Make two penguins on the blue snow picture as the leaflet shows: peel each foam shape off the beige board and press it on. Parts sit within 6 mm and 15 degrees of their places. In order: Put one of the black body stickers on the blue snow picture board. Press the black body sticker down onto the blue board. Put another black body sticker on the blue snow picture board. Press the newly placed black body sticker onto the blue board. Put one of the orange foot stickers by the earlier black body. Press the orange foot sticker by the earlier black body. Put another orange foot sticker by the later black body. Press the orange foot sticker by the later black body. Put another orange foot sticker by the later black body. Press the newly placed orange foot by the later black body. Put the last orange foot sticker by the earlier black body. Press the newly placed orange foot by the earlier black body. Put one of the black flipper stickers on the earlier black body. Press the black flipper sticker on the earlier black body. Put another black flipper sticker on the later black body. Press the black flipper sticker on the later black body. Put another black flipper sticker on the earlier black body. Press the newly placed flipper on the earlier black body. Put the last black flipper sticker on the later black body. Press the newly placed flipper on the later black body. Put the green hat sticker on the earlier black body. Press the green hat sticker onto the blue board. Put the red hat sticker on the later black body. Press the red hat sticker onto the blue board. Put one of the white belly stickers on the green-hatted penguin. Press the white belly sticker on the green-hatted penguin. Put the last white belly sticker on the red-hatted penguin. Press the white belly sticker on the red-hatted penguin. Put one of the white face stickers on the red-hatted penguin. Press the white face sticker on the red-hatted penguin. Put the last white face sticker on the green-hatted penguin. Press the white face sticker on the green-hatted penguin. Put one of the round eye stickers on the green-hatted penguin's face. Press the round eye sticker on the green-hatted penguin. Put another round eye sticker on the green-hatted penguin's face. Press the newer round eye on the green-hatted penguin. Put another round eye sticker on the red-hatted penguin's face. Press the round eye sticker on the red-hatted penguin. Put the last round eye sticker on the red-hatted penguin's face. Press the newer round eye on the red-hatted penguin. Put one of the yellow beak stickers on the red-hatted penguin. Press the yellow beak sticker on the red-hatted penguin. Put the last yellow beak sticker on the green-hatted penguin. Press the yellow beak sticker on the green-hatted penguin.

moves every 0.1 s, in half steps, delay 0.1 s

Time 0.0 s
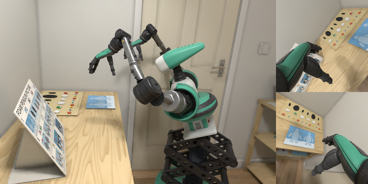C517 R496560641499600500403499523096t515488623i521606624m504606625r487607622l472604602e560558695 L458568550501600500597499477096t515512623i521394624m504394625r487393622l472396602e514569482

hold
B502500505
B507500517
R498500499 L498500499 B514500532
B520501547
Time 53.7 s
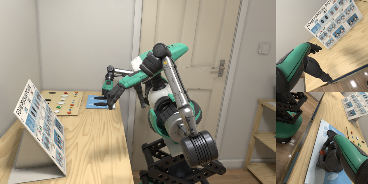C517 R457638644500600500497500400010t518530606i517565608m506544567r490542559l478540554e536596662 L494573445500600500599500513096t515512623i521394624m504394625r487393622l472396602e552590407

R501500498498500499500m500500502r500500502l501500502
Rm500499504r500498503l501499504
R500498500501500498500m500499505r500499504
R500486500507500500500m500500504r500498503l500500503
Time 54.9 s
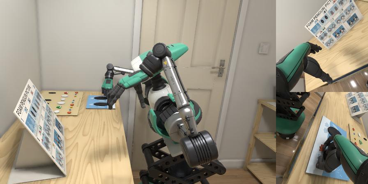C517 R456637649500600508497508400013t518527606i517567608m507543574r490540566l478539559e535596662 L494573445500600500599500513096t515512623i521394624m504394625r487393622l472396602e552590407

R500508500
Ri500501500
hold
R501506503i499502502
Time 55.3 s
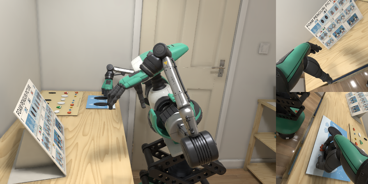C517 R456638649500600508497508400013t518527606i518566606m507543574r490540566l478539559e535596662 L494573445500600500599500513096t515512623i521394624m504394625r487393622l472396602e552590407

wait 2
R501508503
Ri499502503
hold
R499510502i499503503
Ri499503503
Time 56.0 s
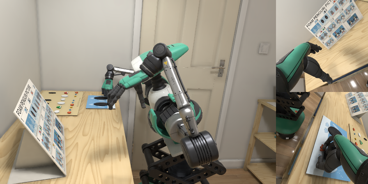C517 R456638649500600508497508400013t518527606i517566607m507543574r490540566l478539559e535596662 L495573445500600500599500513096t515512623i521394624m504394625r487393622l472396602e552590407

R501510503
R501508503
R501498503i499504504
R498484499t499498500i498506504
R489472485
R478466465500496500500i500502499
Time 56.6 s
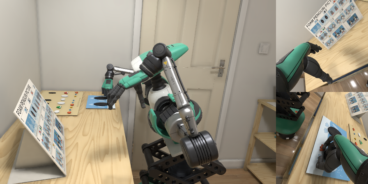C517 R456636649500600508497508400015t518526606i517570610m507543574r490540566l478539559e535596662 L494573445500600500599500513096t515512623i521394624m504394625r487393622l472396602e552590407

R461470440500494500500i501498497
R448476421498494499500
R442482412497494501500
R440486411497494501500
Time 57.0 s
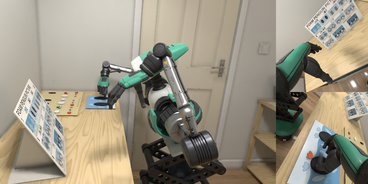C517 R448630637500600508500508400017t517525606i517570608m507543574r490540566l478539559e525595662 L494573445500600500599500513096t515512623i521394624m504394625r487393622l472396602e552590407

R440490411497494501500i500499500
R440492411496494499500
R440494411496494499500
R441496409496492502500e423498471
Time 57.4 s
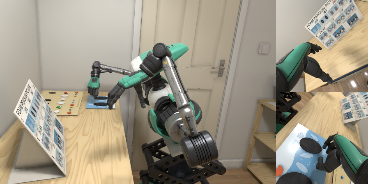C517 R435628618501600505505505400016t517525606i517569608m507543574r490540566l478539559e509596660 L494573445500600500599500513096t515512623i521394624m504394625r487393622l472396602e552590407

R441500409496492502500e424494465
R440500411497494501500
R440502411497494501500
R440504411496494502500
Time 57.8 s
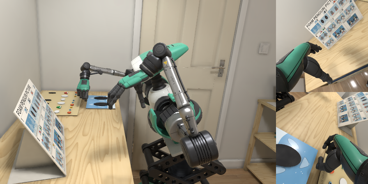C517 R421627596501600503511503401016t517525606i517569608m507543574r490540566l478539559e487595649 L494573445500600500599500513096t515512623i521394624m504394625r487393622l472396602e552590407

R440508411496494502500
R442514415496494502500
R454520430499494502500e449500443
R466522450499496502500e467500460
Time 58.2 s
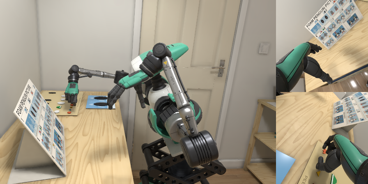C517 R410629579501600500515500401016t517525606i517569608m507543574r490540566l478539559e475596639 L494573445500600500599500513096t515512623i521394624m504394625r487393622l472396602e552590407

R482512476
hold
R499498502
hold
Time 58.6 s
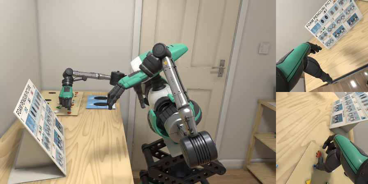C517 R405632572500600500517500401016t517525606i517569608m507543574r490540566l478539559e471596633 L494573445500600500599500513096t515512623i521394624m504394625r487393622l472396602e552590407

R500504500
R500516500
R500526500499502502500
R500528500
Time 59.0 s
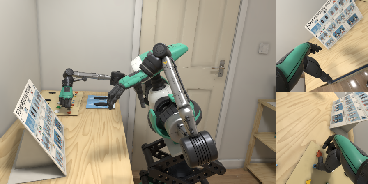C517 R405634572500600500517500401016t517525606i517569608m507543574r490540566l478539559e471597633 L494573445500600500599500513096t515512623i521394624m504394625r487393622l472396602e552590407

R502522501
R502516501
R500510500
hold
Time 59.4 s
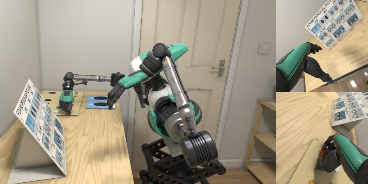C517 R405639572499600499516500401016t517525606i517569608m507543574r490540566l478539559e471599634 L494573445500600500599500513096t515512623i521394624m504394625r487393622l472396602e552590407

hold
Rt500502500i500497500
Rt501508500i501492500
Rt500506500i500499499
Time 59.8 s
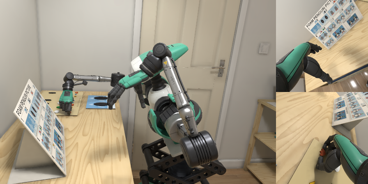C517 R405639572499600500516500401016t517525606i517569608m507543574r490540566l478539559e471599634 L494573445500600500599500513096t515512623i521394624m504394625r487393622l472396602e552590407

Rt500501499i500498498m500500498r500501498l501500499
R501502503498500499500m500500497r500500497l501500497
Rt500500499i500497499m500500497r500500497
Rm500500497r500500497l500500497
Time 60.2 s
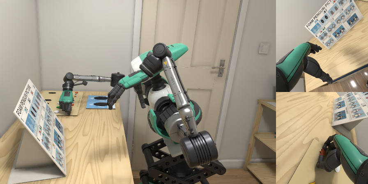C517 R405639572500600499516499401011t517529605i517567607m507543572r490540564l479539558e471599634 L494573445500600500599500513096t515512623i521394624m504394625r487393622l472396602e552590407

Rm500500497r500500497l500501498
Ri500496499m500500497l500501498
Rt500501500r500501498
Rm500501498l500501499
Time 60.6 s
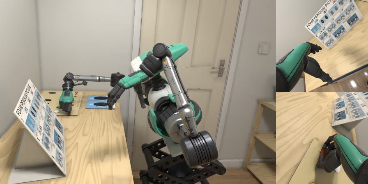C517 R405639572500600499516499401010t517530605i517566607m507543568r490540560l479540554e471599634 L494573445500600500599500513096t515512623i521394624m504394625r487393622l472396602e552590407

hold
Rr500501499
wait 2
R501500503
R501498503
R501494503
R501492503
